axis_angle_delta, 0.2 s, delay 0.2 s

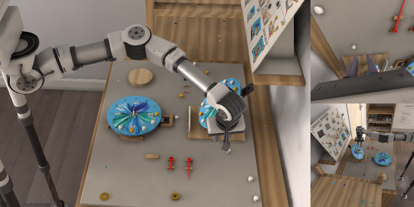R 858 -74 87, 1 31 -95, -100 -9 -4, 24. Base. Camera 658 -942 1089, -1 72 -70, 100 1 -1

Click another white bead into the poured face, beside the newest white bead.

position: 3.0 0.1 -3.0; rotation: 0.22 0.22 -0.95 9.1
base: 0.0 0.0 0.0
